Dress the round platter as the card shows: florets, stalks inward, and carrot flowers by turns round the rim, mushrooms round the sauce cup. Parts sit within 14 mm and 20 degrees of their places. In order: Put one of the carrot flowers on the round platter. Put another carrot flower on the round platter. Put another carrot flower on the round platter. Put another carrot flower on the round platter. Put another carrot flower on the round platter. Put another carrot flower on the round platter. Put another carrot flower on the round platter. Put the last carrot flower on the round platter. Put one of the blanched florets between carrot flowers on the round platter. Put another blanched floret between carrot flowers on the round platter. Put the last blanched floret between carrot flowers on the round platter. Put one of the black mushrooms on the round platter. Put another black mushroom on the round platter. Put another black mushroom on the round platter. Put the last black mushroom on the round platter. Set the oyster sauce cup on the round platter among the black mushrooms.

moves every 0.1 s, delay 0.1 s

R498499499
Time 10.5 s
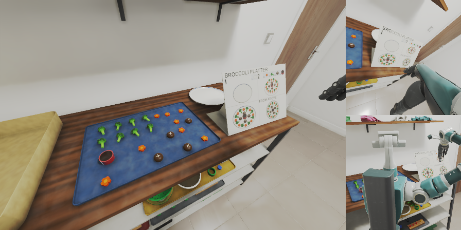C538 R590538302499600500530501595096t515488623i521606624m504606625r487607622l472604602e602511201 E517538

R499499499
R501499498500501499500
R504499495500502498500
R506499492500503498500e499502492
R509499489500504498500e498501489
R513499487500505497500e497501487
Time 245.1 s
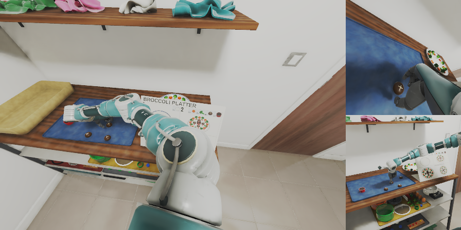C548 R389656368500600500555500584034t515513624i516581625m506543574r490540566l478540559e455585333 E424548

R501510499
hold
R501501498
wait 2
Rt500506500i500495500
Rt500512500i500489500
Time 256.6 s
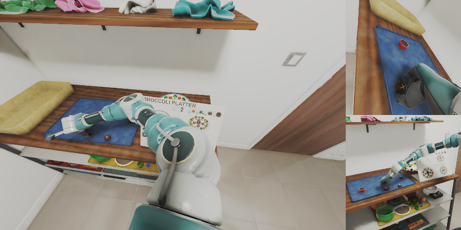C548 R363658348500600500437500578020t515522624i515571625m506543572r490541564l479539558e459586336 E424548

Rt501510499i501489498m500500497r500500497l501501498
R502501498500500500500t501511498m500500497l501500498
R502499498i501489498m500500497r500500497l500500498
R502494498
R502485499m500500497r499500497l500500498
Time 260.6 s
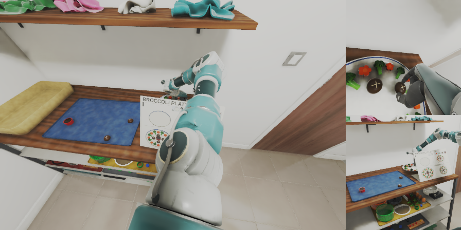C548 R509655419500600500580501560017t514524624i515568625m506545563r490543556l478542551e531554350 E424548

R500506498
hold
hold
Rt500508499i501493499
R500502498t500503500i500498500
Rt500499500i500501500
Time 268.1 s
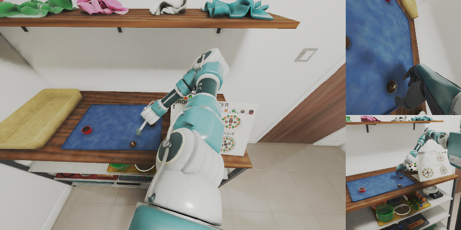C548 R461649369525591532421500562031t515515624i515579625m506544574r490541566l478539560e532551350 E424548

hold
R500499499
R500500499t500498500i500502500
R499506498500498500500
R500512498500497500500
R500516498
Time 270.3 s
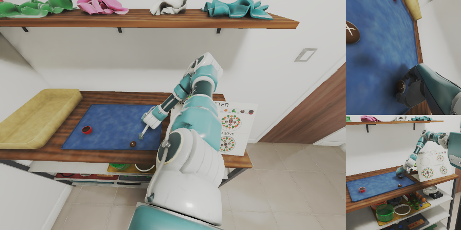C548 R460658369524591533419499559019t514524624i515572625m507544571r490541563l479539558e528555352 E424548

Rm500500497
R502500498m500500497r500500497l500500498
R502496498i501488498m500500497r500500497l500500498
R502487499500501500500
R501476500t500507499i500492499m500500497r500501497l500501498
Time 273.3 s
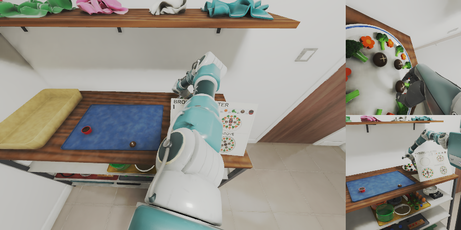C548 R536657403519591464589500546019t515524624i515570625m507545563r490543556l478542551e529555351 E424548

Rr500499502
Ri501494499m500499503l501499502
Rt501506499i501493499m500500501
Rt501508499i501491499l500501500
Rt500504499i500496499l500500499
Rt500501500i500501500
R500499498t500499500
R500498498t500498500i500502500
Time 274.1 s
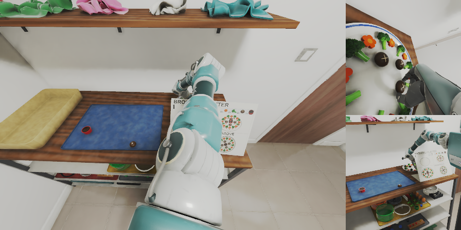C548 R536658403519591464589500546020t514523624i515572625m507544565r490542558l478541552e529555351 E424548

R500495498t500497500i500502500
R500489498t500497500i500503500
R500481498t501493500i500505500m500499503r500500502l501499502
R499472499500499500500m500499505l501498503e514492495
R495465501500496500500m500500506r500497504l501499505
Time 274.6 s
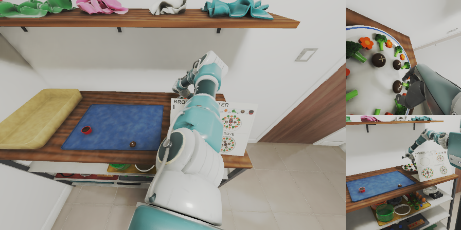C548 R536652403519592464589500546027t514518624i515577625m507544567r490542559l479540553e533551349 E424548

R490462503499492500500m500500505r500498504
R482464507499487500500m500500504l500500503
R474469511500481500500r500500502
R467477513500476500500r500500502l500500502
R462487514500472500500r500500502
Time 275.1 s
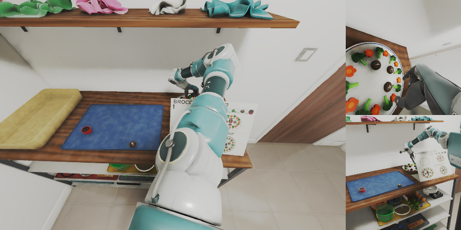C548 R529635407525592469578500562031t515515624i515578625m507543574r490540564l479539558e539546347 E424548

R460495513500470500500
R460499509500470500500
R460499504500470500500
R460499499500470500500
R460500494500470500500
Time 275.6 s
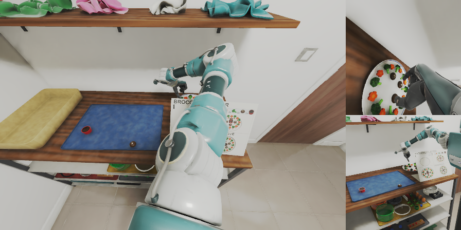C548 R509631413538591485536500593031t515515624i515578625m507543574r490540565l479539559e538546347 E424548

R461500488500470500500
R461500482500470500500
R461499475500470501500e506499497
R460500468500470501500
R460500462500470501500
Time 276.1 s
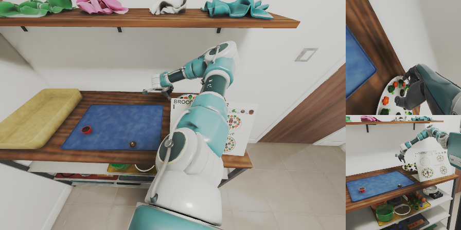C548 R488631407540591507482500598031t515515624i515578625m507543574r490540565l479539559e539544346 E424548

R461500456500471500500
R460500449500471500500
R459500443499470500500
R459501438499470500500
R460501434499470500500
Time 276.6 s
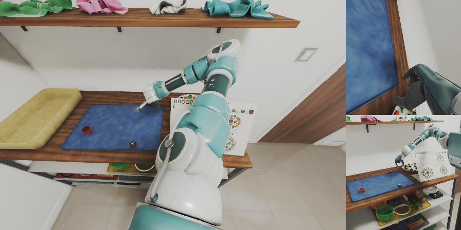C548 R467631384531591528433500575031t515515624i515578625m507543574r490540565l479539559e540543346 E424548

R460502429499470500500
R461504428500471500500
R462509429500472500500
R467514436499475500500
R474518448499480500500
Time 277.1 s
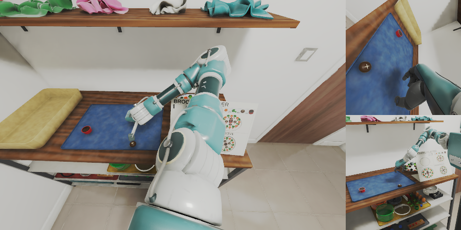C548 R446633349513591540405500530031t515515624i515578625m507543574r490540565l479539559e532550350 E424548

R482521463500486501500
R490522478500492501500
R496521490
R499519496500499500500
R501516498
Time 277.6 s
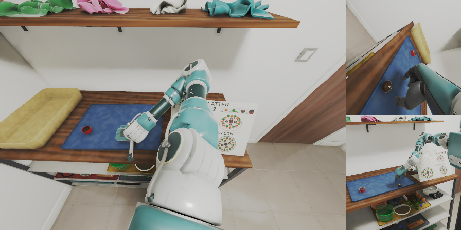C548 R437644332503591541400500508031t515515624i515578625m507543574r490540565l479539559e521561354 E424548

R501511499
R501505500
R501502499
hold
hold
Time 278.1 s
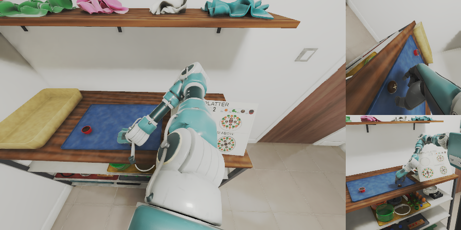C548 R437649332503591541400500508031t515515624i515578625m507543574r490540565l479539559e519564354 E424548

hold
R501505499500499500500t500498500i500502500
R501512498
R501516498500499500500
R500516498500499500500
R501513498
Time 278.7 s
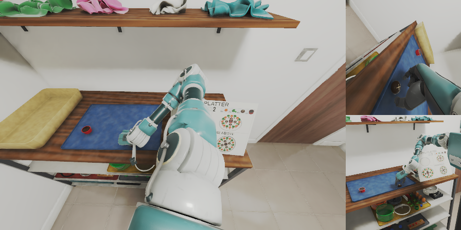C548 R437653332503591541400500507033t515513624i515580625m507543574r490540565l479539559e517566354 E424548

R500510498
R501505499
Ri501502500
Rt501500500
hold
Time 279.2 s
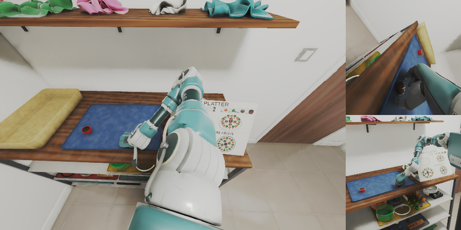C548 R436657332502591541400500506033t514513624i514580625m507543574r490540565l479539559e516568354 E424548

Rt501503500i501497500
Rt501508500i501491500
Rt501512500i501488500
Rt501512500i501488500
Rt501501500i501498500
Rt501504499i501494499m500500499r500501499l500500499
Rt502508498i502489498m500500497r500500497l501500497
Rt502510498i502488498
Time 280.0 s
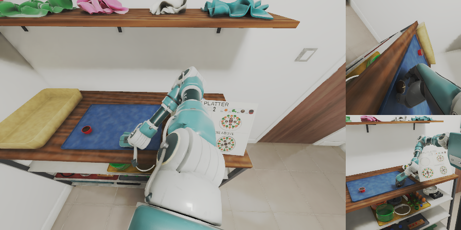C548 R436657332502591541400499506021t514522624i514573625m507543574r490540565l479539559e516568354 E424548

Ri502488498m500500497r500500497
Rt501509499m500500497r500500497l501500498
R502502499m500500497l500500498
R502496499t501509498i502488498m500500497r500500497l500500498
R502488499t501510498m500500497r500501497l500500498
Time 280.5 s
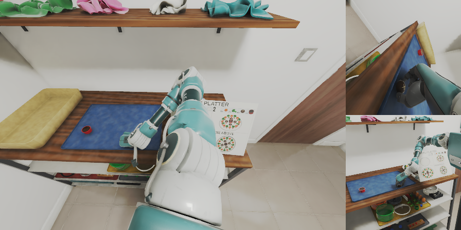C548 R437657332502591541400500506018t515524624i515571625m507543568r490540560l479539555e516568354 E424548

R501476501t501508498i501490498m500500497l500501498
R503466503500502500500t501505499i501495499m500500497r500501498l500501498
R508461512500507500500t501504499i501496499m500501499r500502499l500501499
R514460522500512500500r499501500l500501500
R522463537500518500500m500501502r499501501e531469492
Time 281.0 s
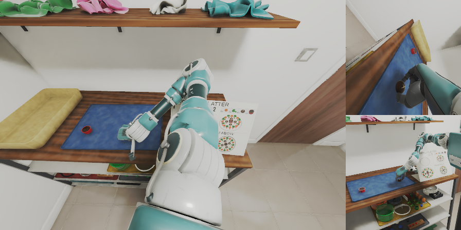C548 R439642336505591540401500512019t515523624i515570625m507544565r490542557l478540552e522560354 E424548

R529469548500524500500l500500501e533470489
R535480557500529501500e531475488
R539491561500532500500t500506499r500500501e524480490
R541497562500533500500t500505500e518488491
R540498559501533500500t500506499i500494499l501500500e511492494
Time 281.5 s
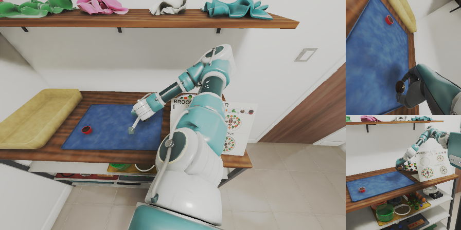C548 R458632367525592531421500562020t515523624i515571625m507545566r490542559l478541554e538546347 E424548

R540499554501533500500t500507499i500493499m500500499r500500499
R539499550501532499500t501509499i501492499m500500498r500501498l501501499
R540499546501532499500t501510498i501491498m500500497l500501498
R540499541501533500500t501511498i502489498r500501498
R540499536501533500500
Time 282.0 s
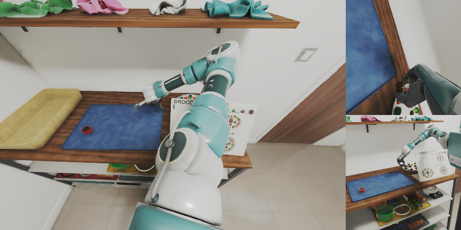C548 R480632392538592512470500595018t515524624i515570625m507545564r490543557l478542552e540544346 E424548

R539499532500533499500i501489498l500500499
R539499527500533499500r500500499
R539499523501532500500
R540500518501532500500
R540502515500532499500t500509498i501491498m500501499
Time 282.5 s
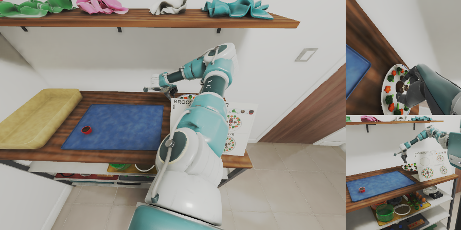C548 R499632405539592491523500597018t515524624i515570625m507545563r490543556l478542551e538546347 E424548

R538508512500531499500t500508498i501493498
R535515510501529500500t500509498i501491498
R529522507501524500500t501510498i502490498
R523527505501518499500t501511498
R514530502500511499500i502489498
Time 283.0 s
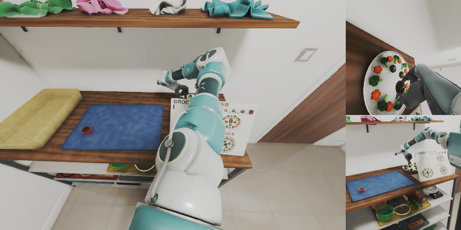C548 R516640410529591472568501573019t515524624i515570625m507546562r490543556l478542551e533550349 E424548

R507531501500506500500
R502529500
R501525499501500500500
R500518498
R500512498t501508499i500492499
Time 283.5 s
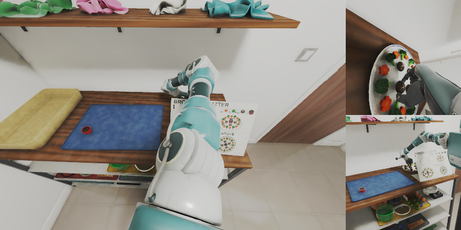C548 R519656410527591470574500568019t515524624i516570625m507546562r490543556l478542551e524558352 E424548

R500505499t501505499i500495499m500499501r500500501l501500501
Rm500499503r500500502l501499502
Rt502507499i501494499
Rt502506499i501495499
Rt501505499
Rt500502500i500498500
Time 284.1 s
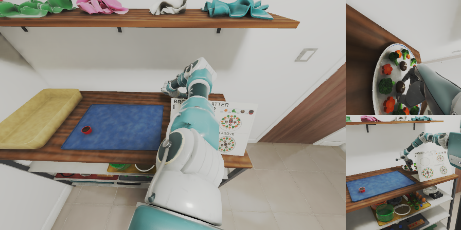C548 R519657411527591470574500568021t514522624i515571625m507545565r490543558l478541553e523559353 E424548

Rt500499500i500501500m500500499
R500499498t500499500
R500498498t500498500i500502500
R501493498t500498500i500503500
R500488498t500494500i500506500m500500501r500499501
R499479498t501494500i500506500m500499505r500500502l500499503
R497472498500499500500m500500506r500501504l500499504
R491465499500497501500m500500506r500501504
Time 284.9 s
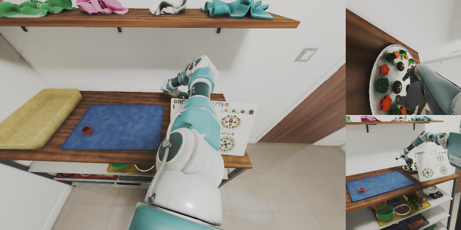C548 R518651411527591470573500568030t514516624i515578625m507544567r490542559l478540554e527555352 E424548

R481462499501495501500m499500505r500497504l500500503
R469459499502491502500r500498504e510495497
R460459498502488502500r500498503e506499498
R452461498502486503500m500500501l501500501e499503501
R447465498502485503500
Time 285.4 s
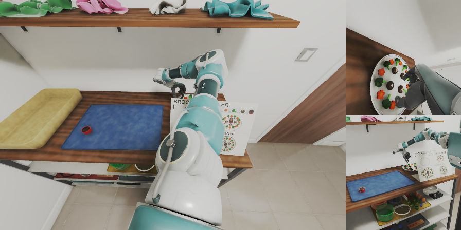C548 R504630411529593477562500578031t515515624i515579625m506544573r490540565l478540558e532551350 E424548

R444471498502484503500
R444479496502483503500l500499501
R444488494501483504500
R445495493501484504500
R445498491501484504500
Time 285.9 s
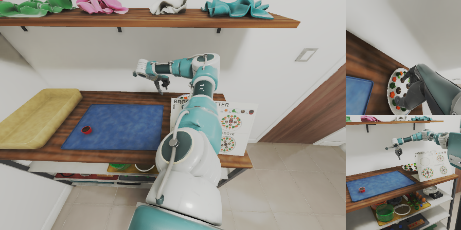C548 R476619410528595489537500593031t515515624i515579625m506544574r490540566l478539559e524556353 E424548

R445499489502483504500
R445499487502483505500
R446499485501484505500
R446499482500484504500
R446499480500484504500
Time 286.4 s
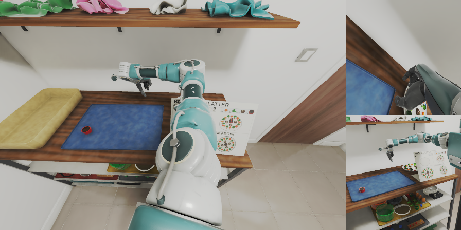C548 R447619405523597498508500600031t515515624i515579625m506544574r490540566l478539559e512562354 E424548

R445499477500483505500
R446499475500483505500e473507500
R446499473500484504500e470505499
R446499471500484504500e471509497
R446499469499484505500e469510496
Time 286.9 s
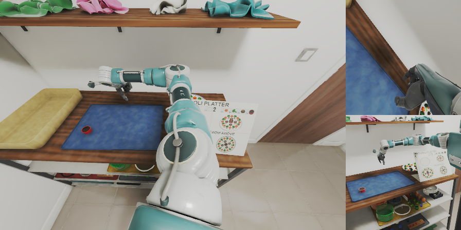C548 R417618393515599503479500598031t515515624i515579625m506544574r490540566l478539559e497566354 E424548

R446500467498484505500e469510494
R445498465498484504500e466509492
R446500463499483504500e465508491
R445502462499483504500e465507489
R446506461498484504500
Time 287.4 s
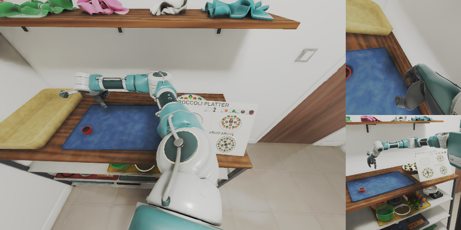C548 R391619377508600504453500588031t515515624i515579625m506544574r490540566l478539559e483570351 E424548

R448513461498485504500
R452521464498486504500
R461527470498488503500
R471531477499491502500
R482533485500494502500
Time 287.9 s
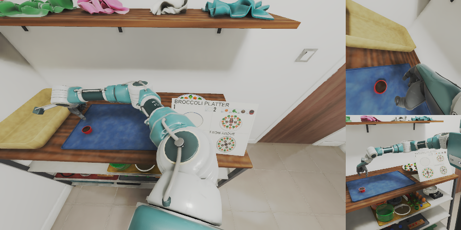C548 R363629358501600500430501572031t515515624i515579625m506544574r490540566l478539559e463578341 E424548

R491534492500497502500
R498531497500499501500e494511493
R501527499
R501518499
R501513498
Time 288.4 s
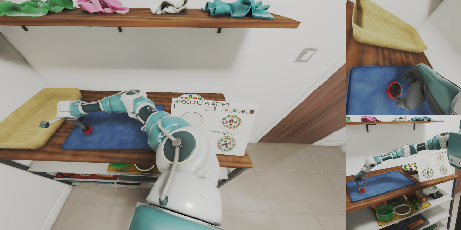C548 R359645355500600500428500569031t515515624i515579625m506544574r490540566l478539560e460583337 E424548

hold
R502501499
hold
hold
hold
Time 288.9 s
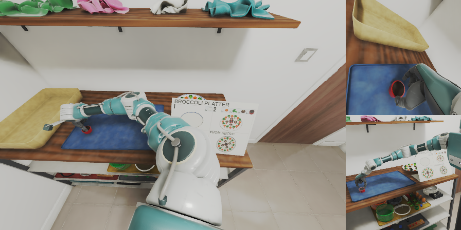C548 R359648355500600500428500569031t515515624i515579625m506544574r490540566l478539560e460584337 E424548

hold
hold
R502499499
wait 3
Rt500497500i500503500
Rt500492500i500508500
hold
hold
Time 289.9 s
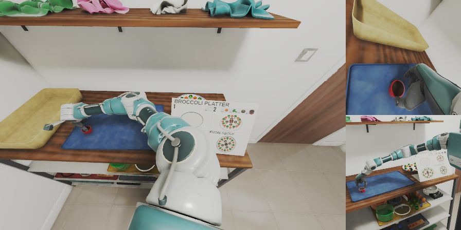C548 R359648355500600500428500569036t515512624i515582626m506544574r490540566l478539560e461584337 E424548

hold
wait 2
R501504499
R501509500
R502512500
R501512500
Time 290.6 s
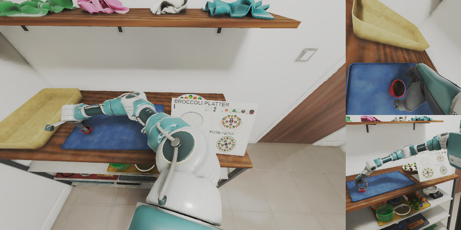C548 R359650355500600500428500569043t515507624i515587625m506544574r490540566l478539560e460585336 E424548

R501511499
R501508498
R501504498
hold
hold
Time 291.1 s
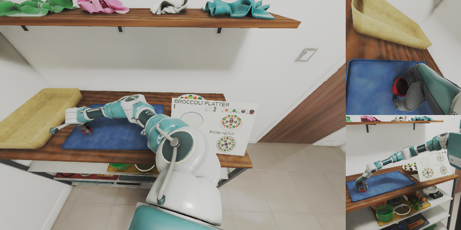C548 R360655356500600500428500569043t515507624i515587625m506544574r490540566l478539560e460587335 E424548

hold
Rt500507500i500495500
Rt500512500i500489500
Rt500513500i500488500
Rt501500500i500499500
Rt501503499i501496499m500500499r500500499l501501499
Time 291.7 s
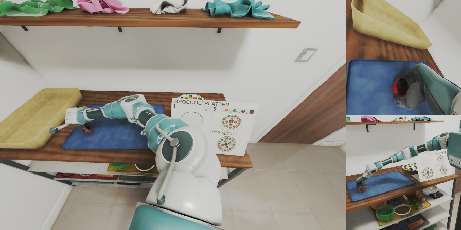C548 R360655356500600500428500569031t515515624i515579625m506544574r490540566l479539559e460587335 E424548

Rt501508499i501492499m500500497r500500497l501500497
Rt500512499i501489499
Ri501490499m500500497r500500497l501500497
Rt501512498i501488498m500500497r500500497l501500497
Rm500500497
R501496499m500500497r500500497l500500498
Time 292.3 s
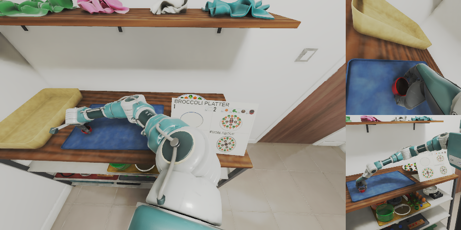C548 R360655356500600500428500569028t515517624i515577625m506544569r490540561l479539555e460587335 E424548

R501491499
R502482499m500500497r500501497l500501498
R503474499
R507467500500501500500m500500497
R515462503499503500500m500501497r499501498l500501499e512484514
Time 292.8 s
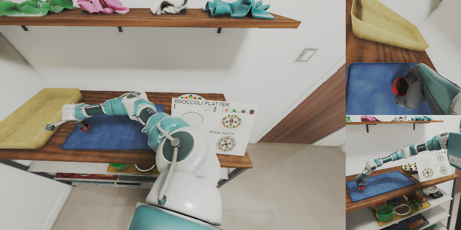C548 R361645356500600500428500569028t515517624i515577625m506544565r490541558l479540552e462584339 E424548

R525459506499505500500e521480519
R535458510500507500500
R543460513500509500500r500502499l500501499
R549463515499511499500
R553470516499512499500
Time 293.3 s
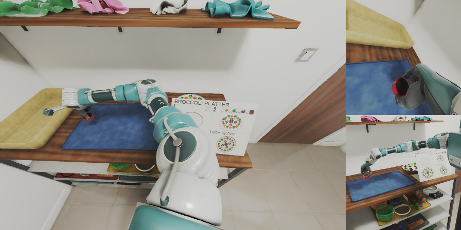C548 R379625362499600500438500579029t515517624i515577625m506545563r490543556l478542551e479574349 E424548

R554478516500512500500
R554488516500511499500
R553494517499511499500
R553498517499512499500
R554500517500512500500
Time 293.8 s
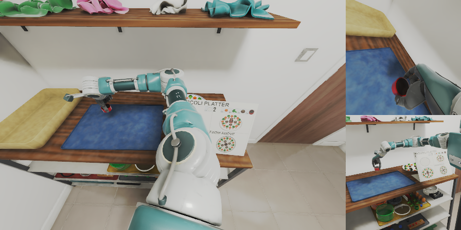C548 R404619370500600500454500589029t515517624i515577625m506545563r490543556l478542551e497569354 E424548

R554500516500511500500
R554499516500511500500
R553498516500511499500
R553499516499512499500
R553499517499512500500
